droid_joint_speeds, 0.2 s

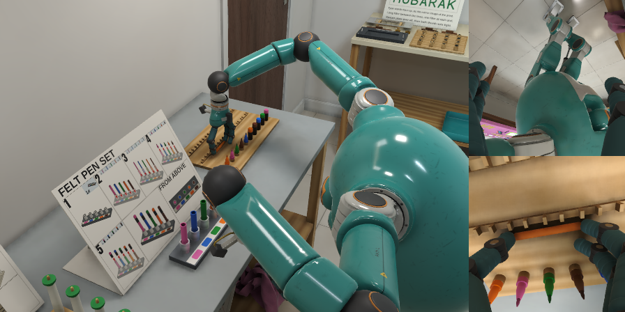R joints 124 78 -108 92 -73 71 -39, 553 -327 32, -1 0 -100, -29 -96 1, 69, tips 0 -44 146, 12 44 146, -12 39 146. L joints 122 120 -73 131 -39 104 -8, 248 320 210, -34 -24 -91, 60 -80 -1, 126, tips 0 75 145, 12 -74 147, -12 -74 147. Torso joints 374. Base. Camera 152 947 888, 22 -80 -56, -96 -27 0

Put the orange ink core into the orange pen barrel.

[0.11, -0.01, 0.09, -0.08, 0.06, 0.21, -0.25, 0.57, 0.000, 0.000, 0.000, 0.000, 0.000, 0.000, 0.000, 0.000, 0.000, 0.00, -0.01, 0.00, 0.00, 0.00, 0.00, 0.00, 0.00, 0.000, 0.000, 0.000, 0.000, 0.000, 0.000, 0.000, 0.000, 0.000, 0.000, 0.000, 0.000, 0.00]
